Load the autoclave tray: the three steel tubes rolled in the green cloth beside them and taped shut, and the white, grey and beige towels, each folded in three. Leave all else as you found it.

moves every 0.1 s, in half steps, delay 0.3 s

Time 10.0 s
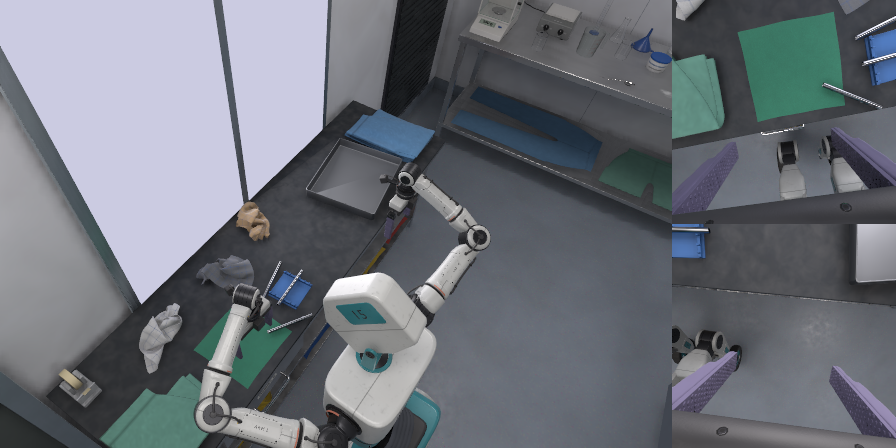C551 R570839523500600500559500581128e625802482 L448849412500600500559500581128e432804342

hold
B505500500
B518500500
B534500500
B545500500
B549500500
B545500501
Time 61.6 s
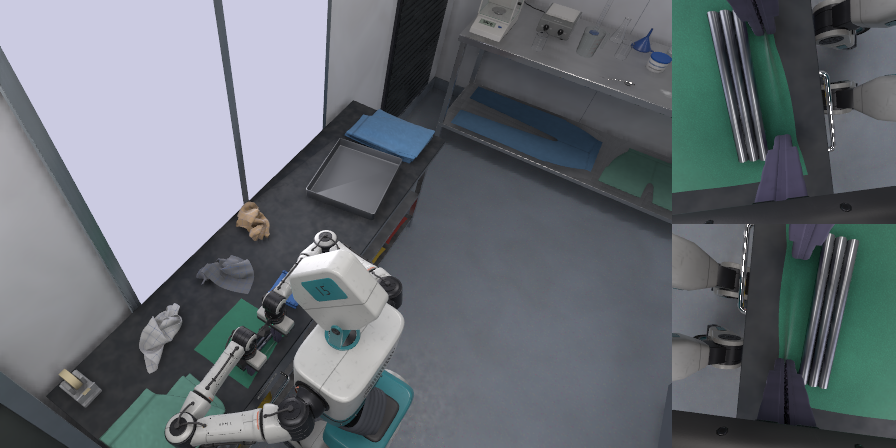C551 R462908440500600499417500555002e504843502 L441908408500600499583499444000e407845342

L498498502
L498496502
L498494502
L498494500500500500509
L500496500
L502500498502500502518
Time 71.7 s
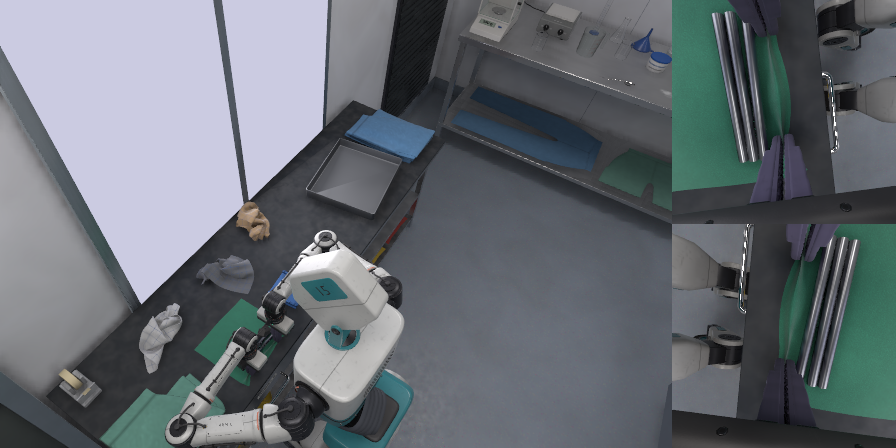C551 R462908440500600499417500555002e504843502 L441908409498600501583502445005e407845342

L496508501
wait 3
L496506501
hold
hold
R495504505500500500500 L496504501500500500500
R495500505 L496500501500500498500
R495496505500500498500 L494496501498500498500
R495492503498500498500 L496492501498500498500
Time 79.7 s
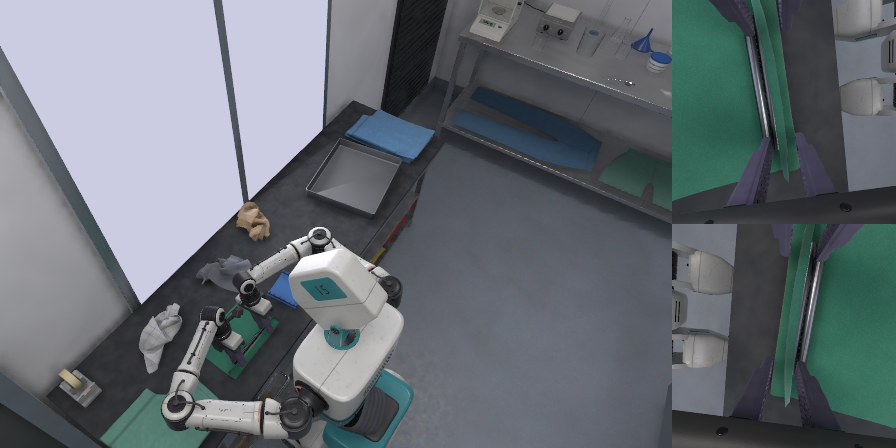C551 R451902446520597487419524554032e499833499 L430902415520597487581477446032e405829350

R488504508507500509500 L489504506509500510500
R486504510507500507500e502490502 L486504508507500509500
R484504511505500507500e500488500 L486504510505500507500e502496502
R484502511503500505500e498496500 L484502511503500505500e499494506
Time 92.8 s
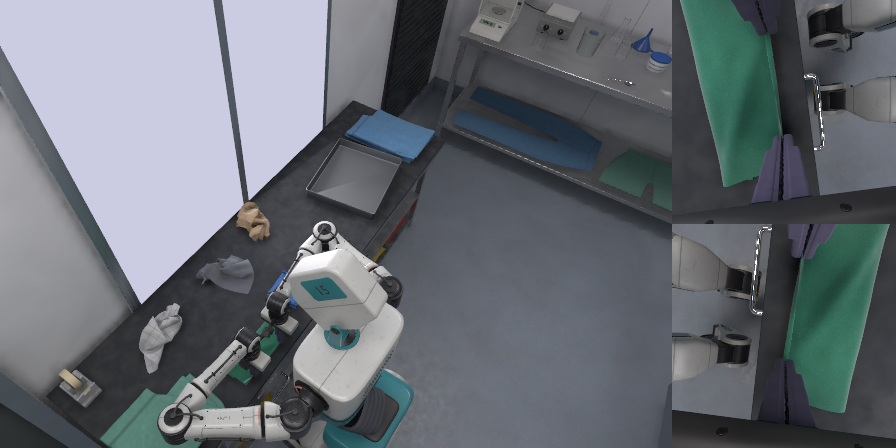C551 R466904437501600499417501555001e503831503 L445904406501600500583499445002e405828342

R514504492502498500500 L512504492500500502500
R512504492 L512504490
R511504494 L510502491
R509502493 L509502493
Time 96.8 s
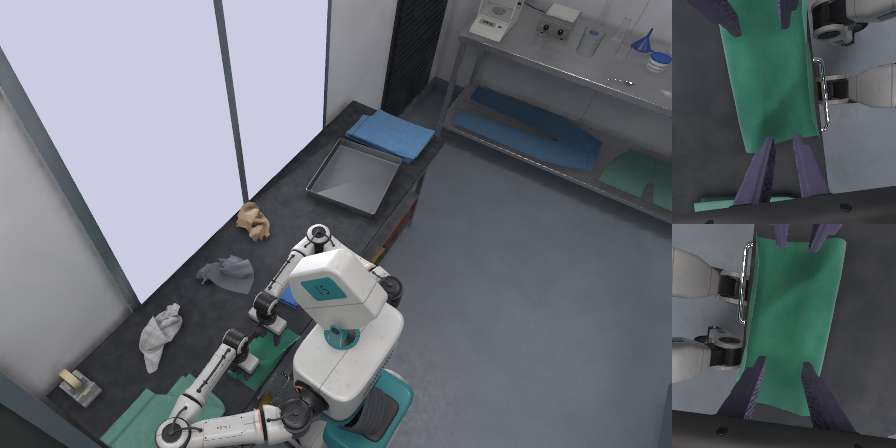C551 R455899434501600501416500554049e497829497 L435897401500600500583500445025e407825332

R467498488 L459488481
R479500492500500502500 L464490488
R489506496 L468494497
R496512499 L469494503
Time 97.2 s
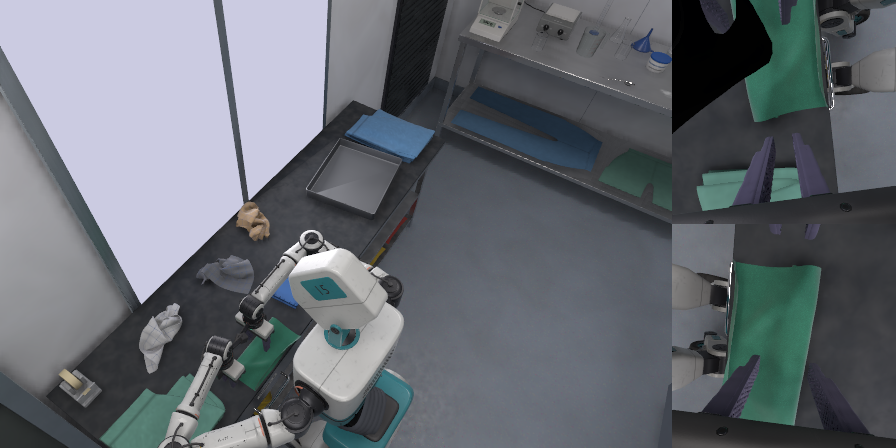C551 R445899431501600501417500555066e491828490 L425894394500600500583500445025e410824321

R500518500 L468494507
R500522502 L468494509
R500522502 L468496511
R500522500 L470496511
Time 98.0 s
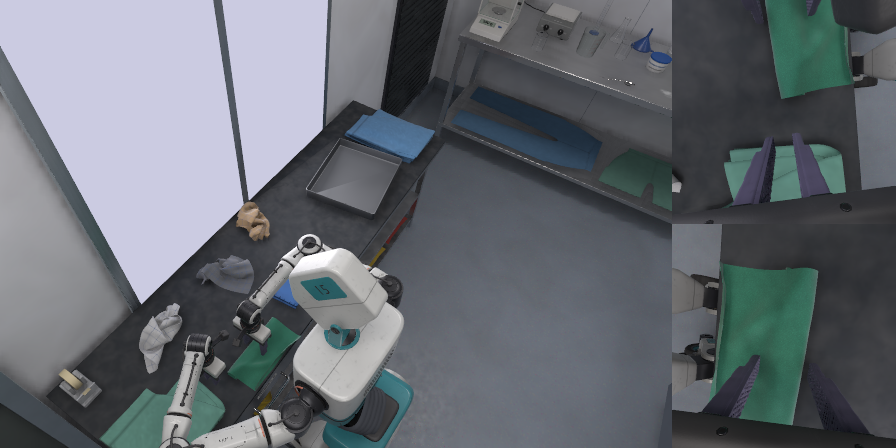C551 R443905430500600501416500555066e490832488 L411892396500600500583500445025e410824320

R500506500 L482496509
R500506500 L487498506
L493500503
hold
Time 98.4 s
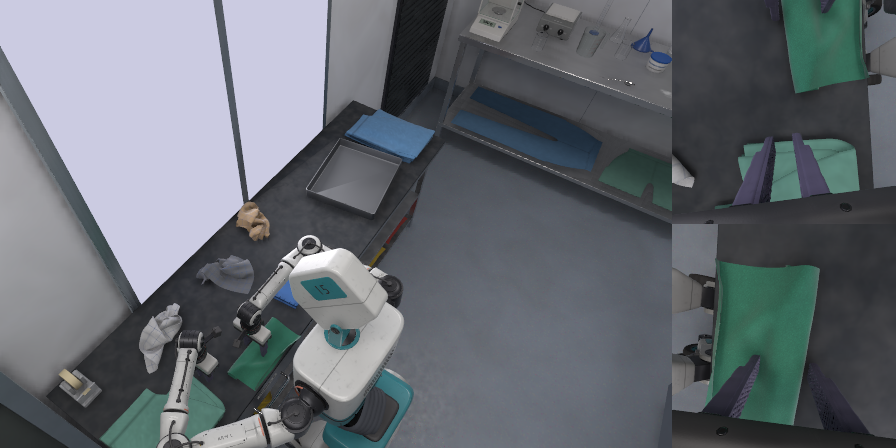C551 R443907430500600501416499555066e490833488 L405891398500600500583500445025e409824323

hold
R502500500500500500496
hold
R500500500
hold
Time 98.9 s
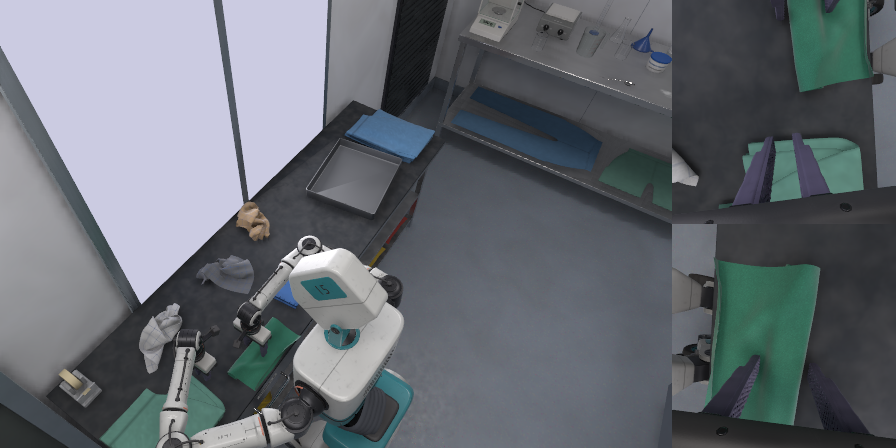C551 R443908430500600501416500555066e490833488 L404891399500600500583500445025e409824324

R500500500500500500496 L498500500
hold
R500500500500500500496
hold
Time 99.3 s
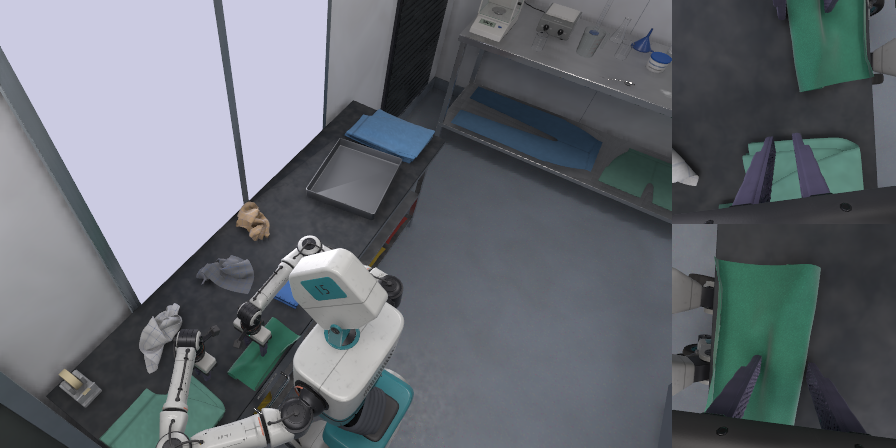C551 R443908430500600501416500555058e490833488 L404891399500600500583500445025e409824324

R500500500500500500497
hold
R500500500500500500496
hold
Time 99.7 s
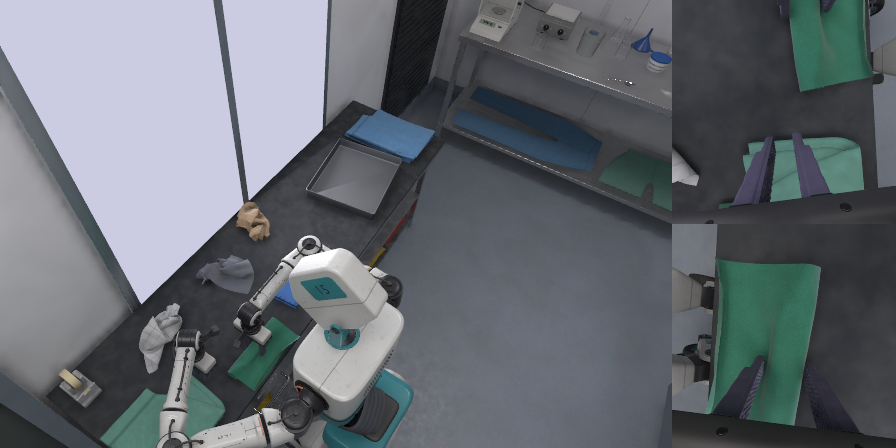C551 R443908430500600501416500555051e490833488 L404891399500600500583500445025e409824324

hold
hold
hold
hold
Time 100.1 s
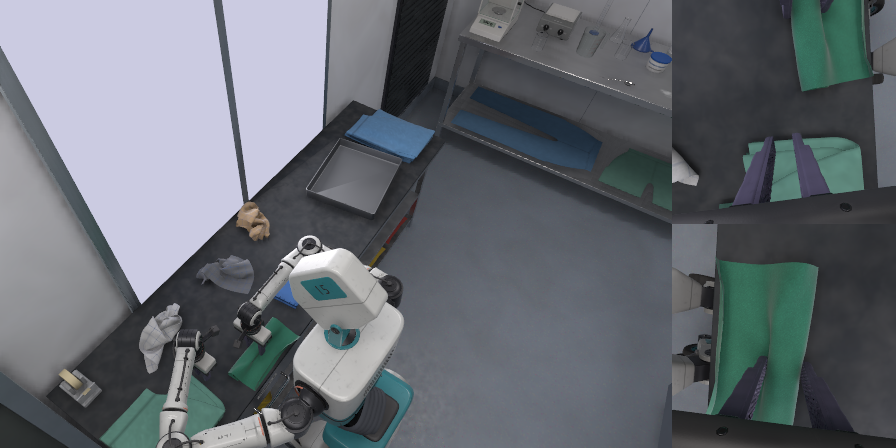C551 R443908430500600501416500555047e490833488 L404891399500600500583500445025e409824324

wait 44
R500500500500500500496
hold
hold
hold
R500500500500500500497
hold
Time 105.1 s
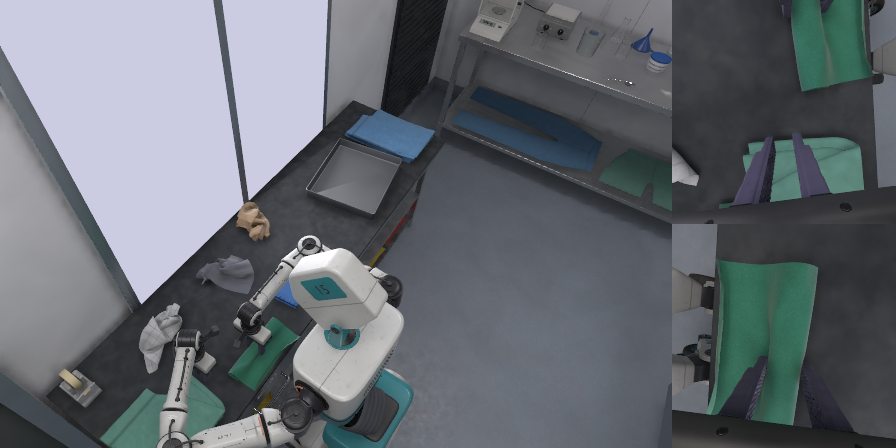C551 R443908430500600501416500555046e490833488 L404891399500600500583500445025e409824324

R500500500500500500496
hold
hold
hold
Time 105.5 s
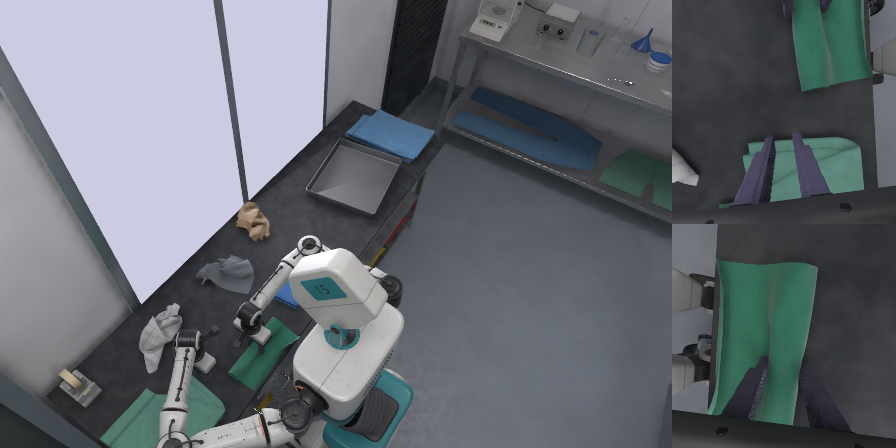C551 R443908430500600501416500555044e490833488 L404891399500600500583500445025e409824324

R500496500
R498492500
R498486502
R498484502
R498482502
R495480503
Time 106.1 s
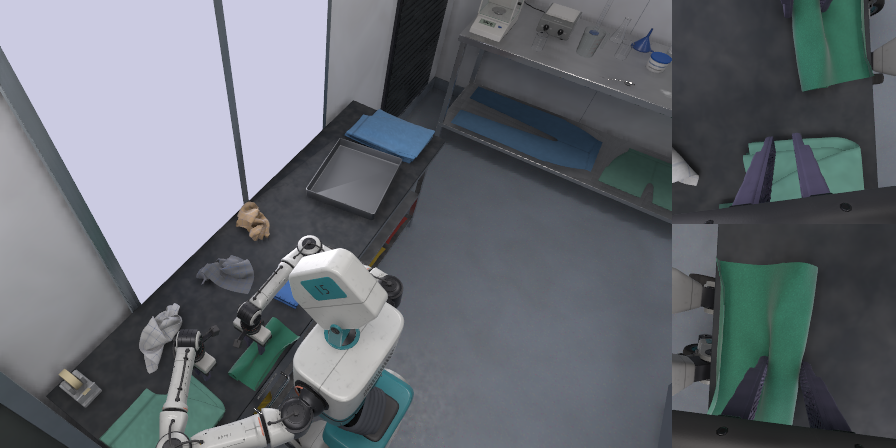C551 R443907430500600501416500555044e490833488 L404891399500600500583500445025e409824324

R491478505
R486476508
R480474513
R475472518
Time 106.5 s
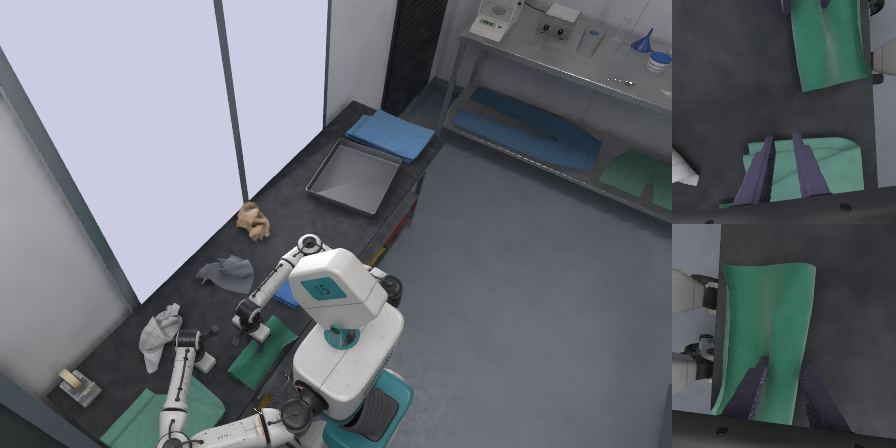C551 R442903431500600501416500555044e490831488 L404891399500600500583500445025e409824324

R468470523
R461468524e497478493
R459466527e492478486 Le500496498
R456466529e492482486
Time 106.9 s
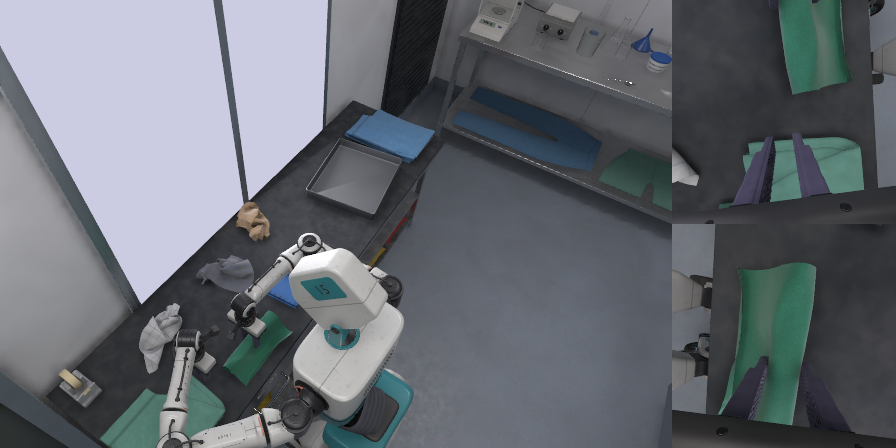C551 R438898433500600501416500555044e489829488 L404891399500600500583500445025e409824324

R456466531e491480484
R456468531
R456470529
R459472527
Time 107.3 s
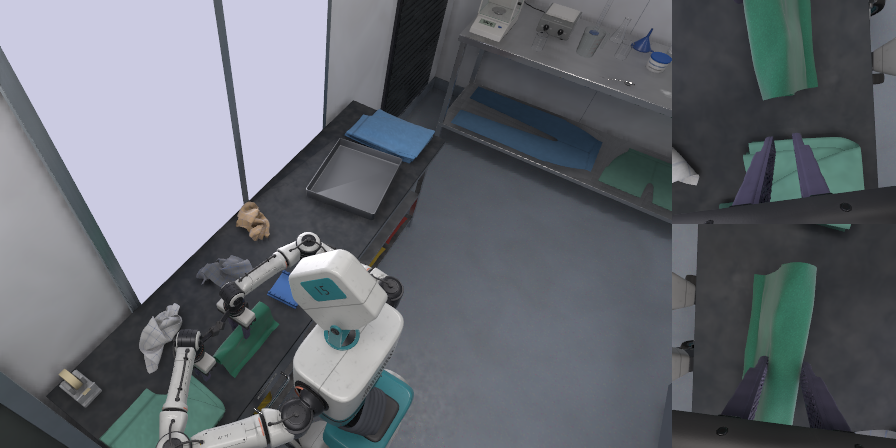C551 R429891439500600500416500555044e488825485 L403891399500600500583500445025e409823324

R463474524
R468476521
R475482518
R482486513
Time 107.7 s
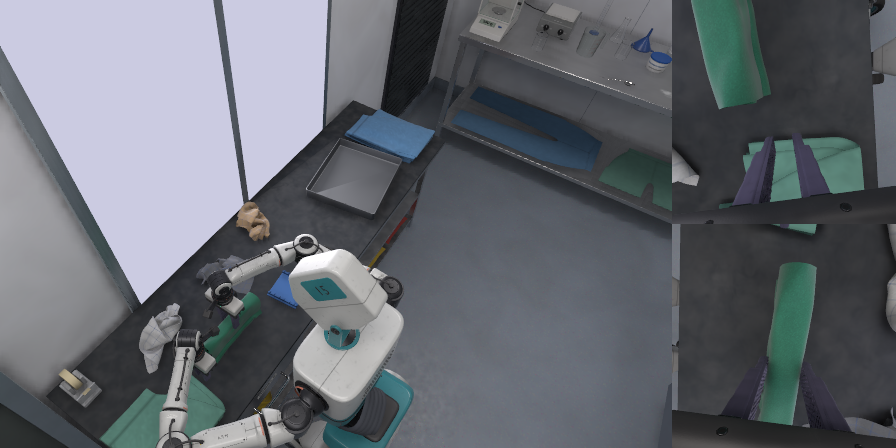C551 R419885445500600500416500555044e485822480 L404891399500600500583500445025e409823324

R491492507
hold
hold
hold
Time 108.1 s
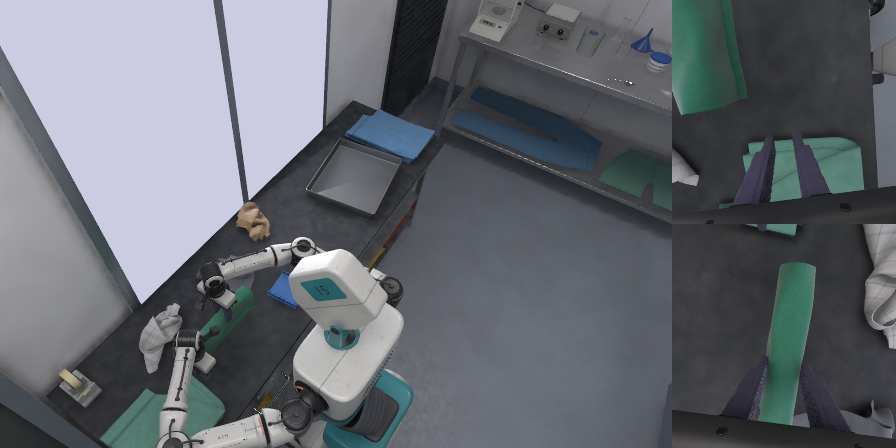C551 R414881449500600501416500555044e483820476 L404891399500600500583500445025e409823324

hold
hold
hold
hold
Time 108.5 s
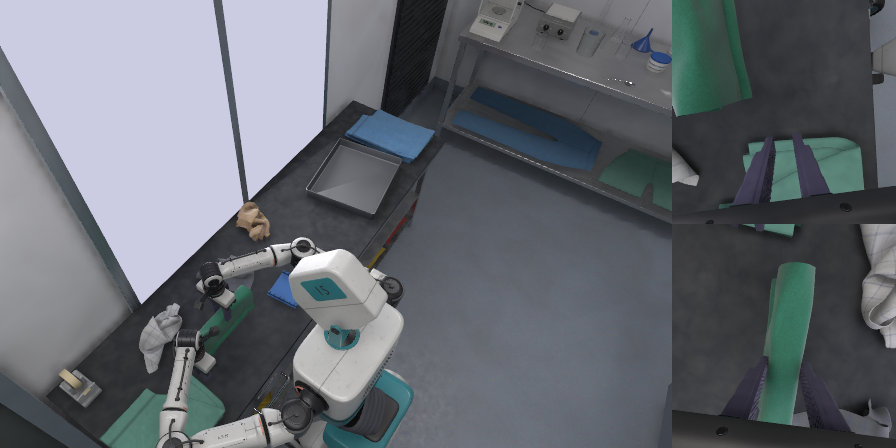C551 R413880449500600501416499555044e483820476 L404891399500600500583500445025e409823324

hold
hold
hold
hold
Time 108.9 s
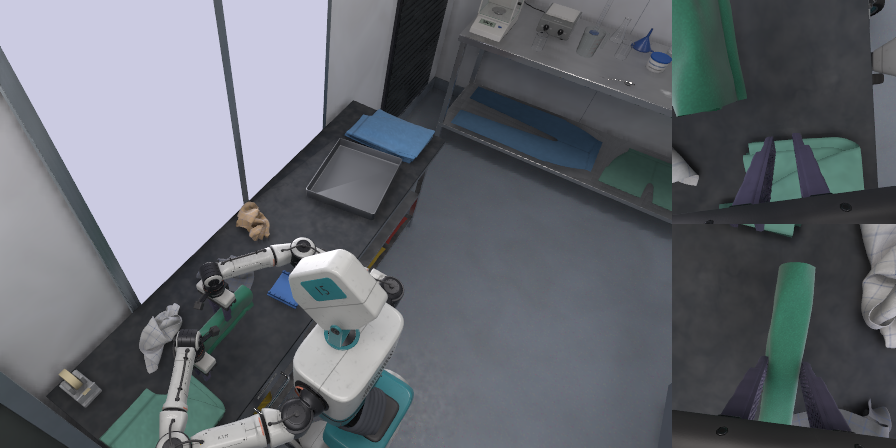C551 R413880449500600501416500555044e483820476 L404891399500600500583500445025e409823324

hold
hold
R500504500
R502512498
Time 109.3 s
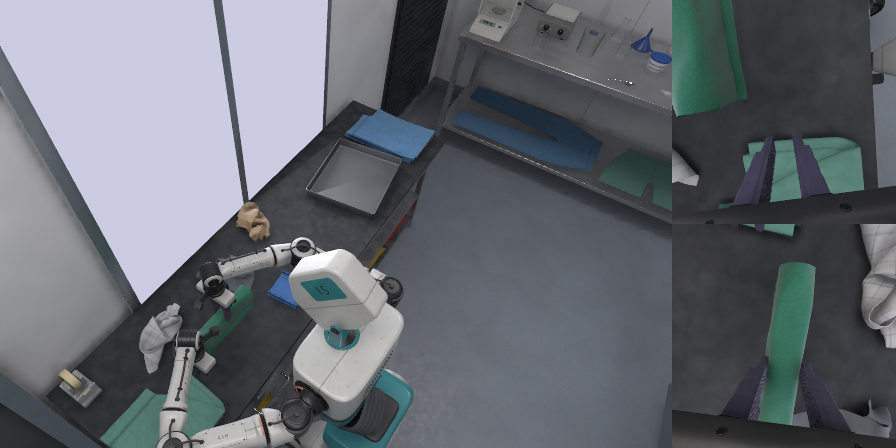C551 R413880449500600501416500555044e483820476 L404891399500600500583500445025e409823324

R503518496
R505522497
R505522497
R505522497
R507518497
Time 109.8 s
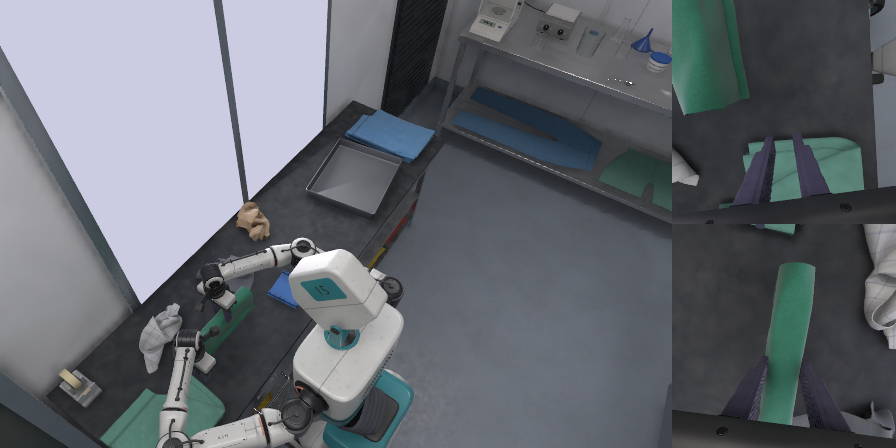C551 R414883449500600501416499555044e483821476 L404891399500600500583500445025e409823324

R509516497
R509512495
R510508491
R514504490
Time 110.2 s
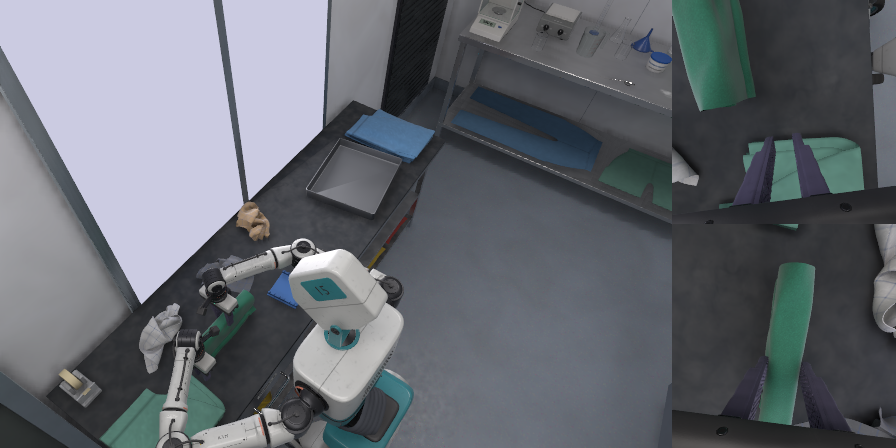C551 R415888448500600501416499555044e484824478 L404891399500600500583500445025e409823324

R516504489e508494512
R518504487
R518504487
R518504487
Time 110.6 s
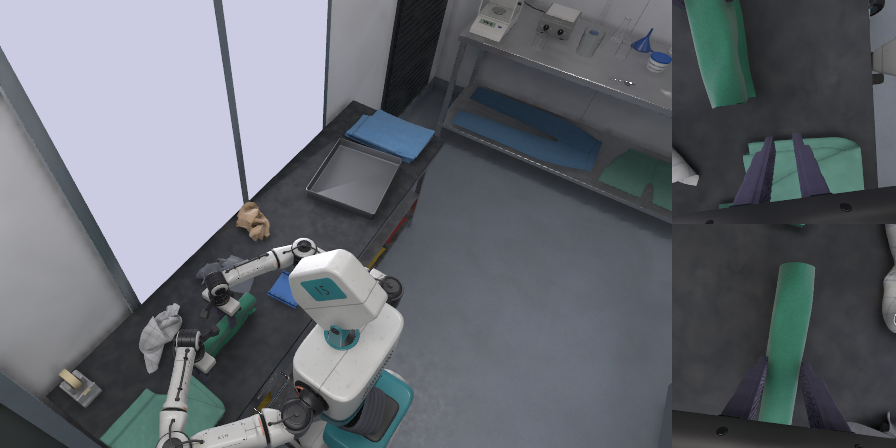C551 R417890447500600501416499555044e485825480 L404891399500600500583500445025e409823324

R518506487
R518508487
R518508487
R520508487
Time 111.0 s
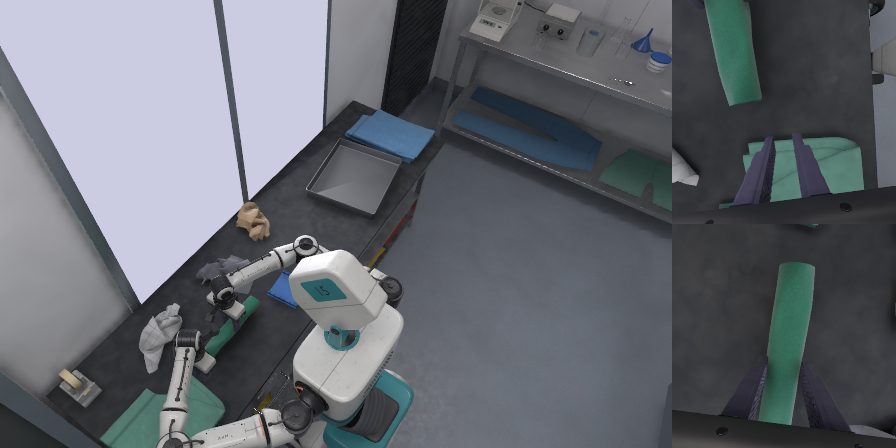C551 R421891444500600501416499555044e486825482 L404891399500600500583500445025e409824324

R520510487
R518512487
R518512487498500498500
R520512487
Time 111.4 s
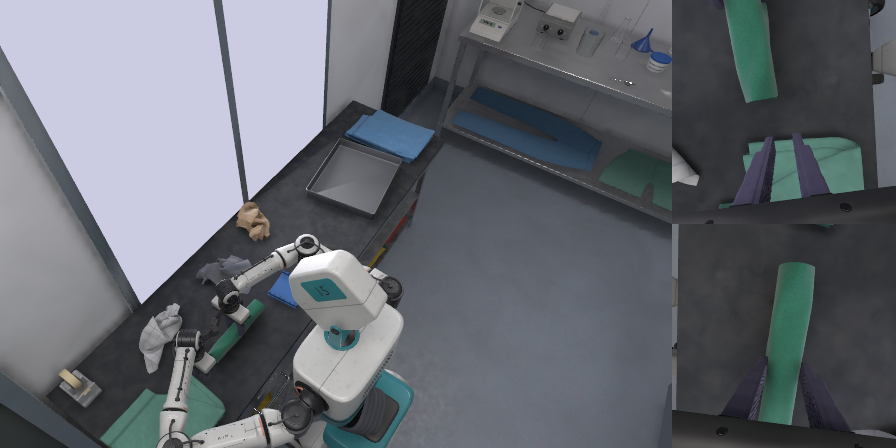C551 R425893441500600501416499555044e487826484 L404891399500600500583500445025e409824324

R520512487
R518512487
R518514487
R518516487
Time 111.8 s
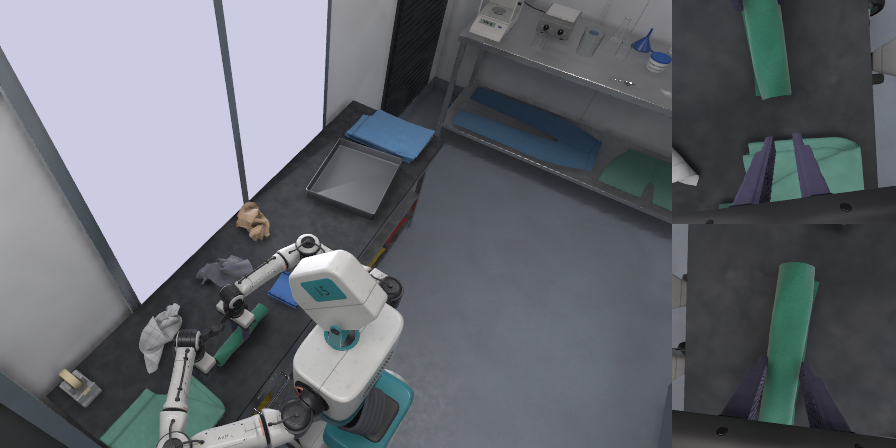C551 R430896439501600500416500555044e488828486 L404891399500600500583500445025e409824324

R520518487
R520516487
R518514489500500500500
R514512490
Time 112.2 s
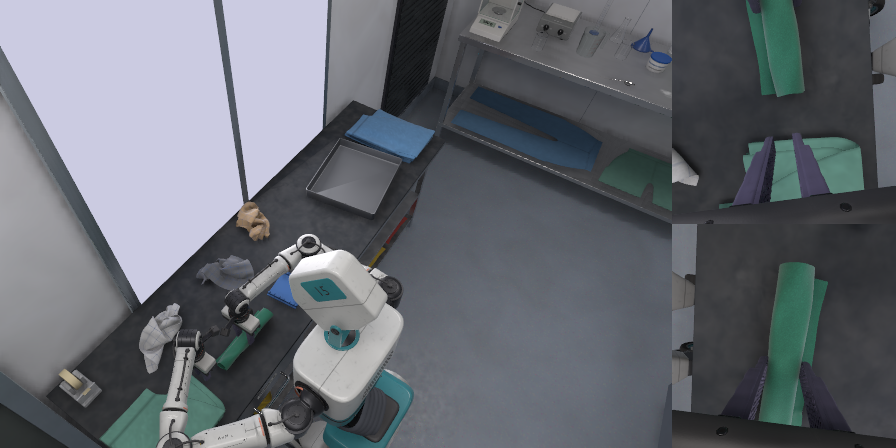C551 R434900436500600500416500555044e489830487 L404891399500600500583500445025e409824324

R509510493
R505504497
hold
hold
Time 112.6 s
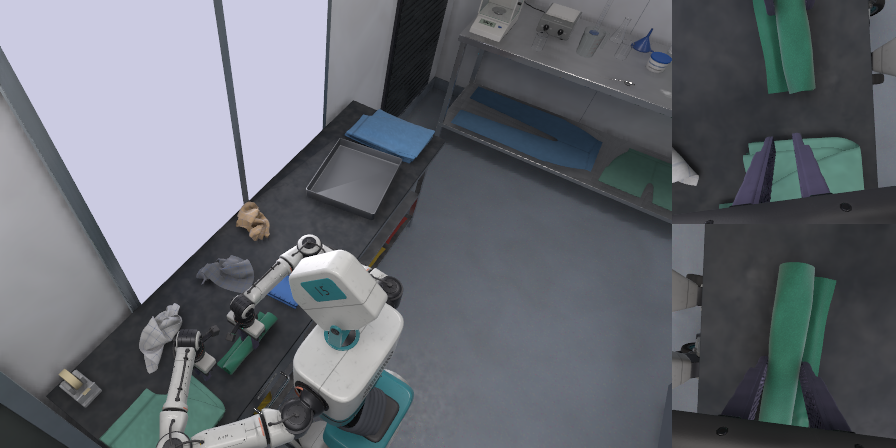C551 R438903433500600500416500555044e489831488 L404891399500600500583500445025e409824324

hold
R503502496
R507504495
R509506493e500496500
R509506493
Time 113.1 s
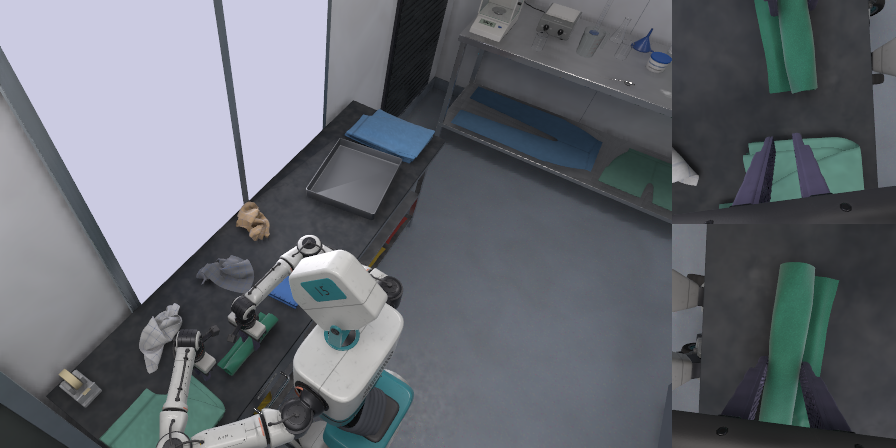C551 R438904433500600500416500555044e489832488 L404891399500600500583500445025e409824324

R511506494
R511506494
R509504493
R509502493
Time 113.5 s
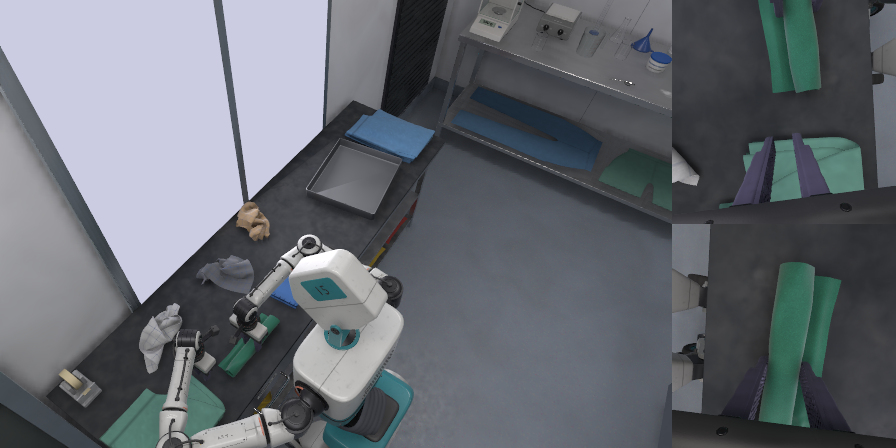C551 R440905432500600500416500555044e489832488 L404891399500600500583500445025e409823324

R509502493
R509502493
R509502493
R509502493
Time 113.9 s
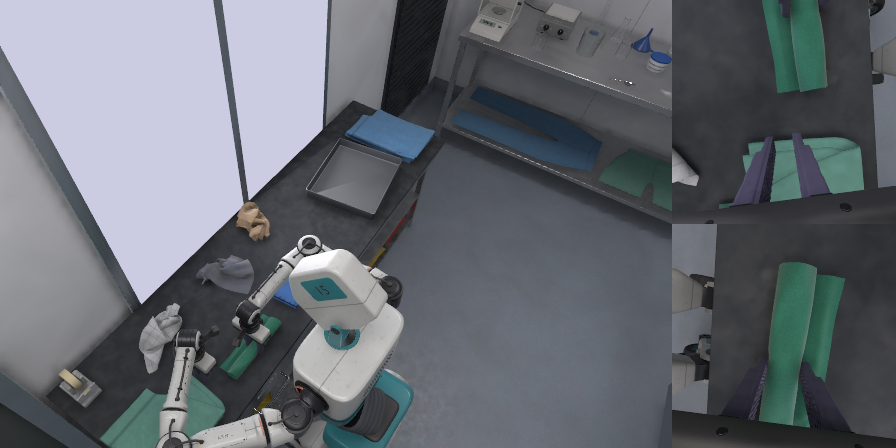C551 R442907430500600500416500555044e490832488 L404891399500600500583500445025e409823324

R507500495
R505500497
hold
hold
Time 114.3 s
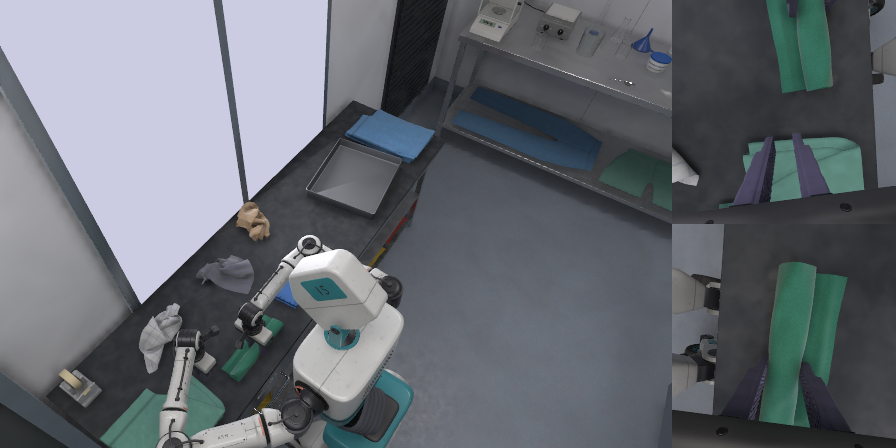C551 R444907429500600500416500555044e490833488 L404891399500600500583500445025e409823324

hold
R502500500500500500514
R502500500500500500512
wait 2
R500500500
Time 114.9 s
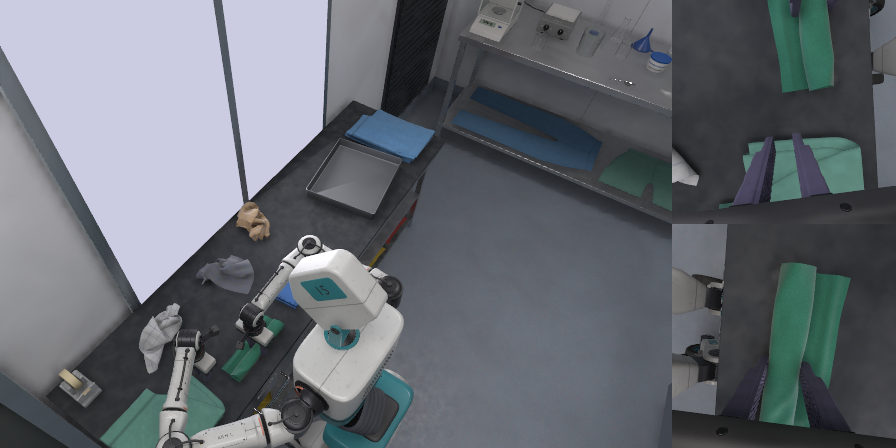C551 R445907429500600500416500555044e490833488 L404891399500600500583500445025e409823324

hold
hold
hold
R500494500 L502500500
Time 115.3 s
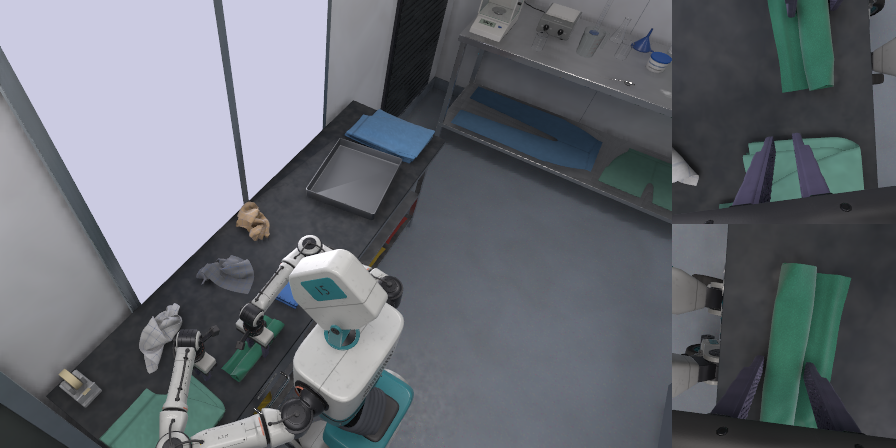C551 R445907429500600500416500555056e490833488 L404891399500600500583500445025e409823324

R500486500 L502502502
R500480500 L504502503
R500476500 L504502503
R500476500 L504504503
R500478500 L506504503
R500484500 L509504506
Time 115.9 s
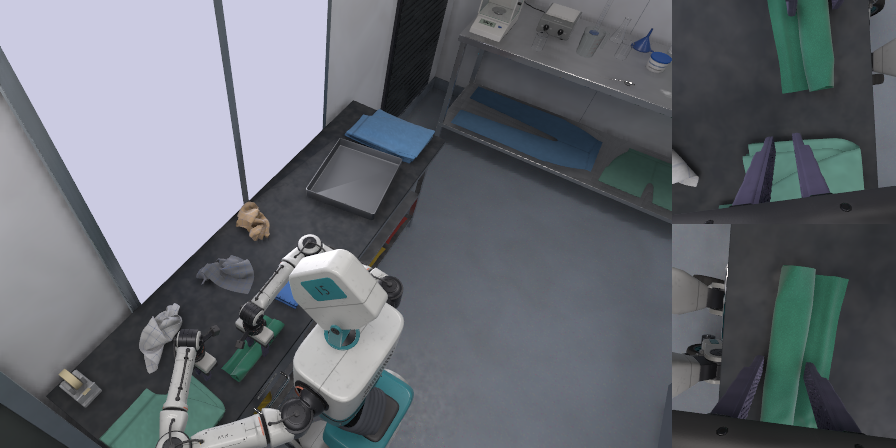C551 R445905429500600500416500555056e490832488 L404891399500600500583500445025e409823324

R500488502500500500495 L512506510
R499494506 L517506517
R500498512500500500490 L521506522
R500500522 L526508525
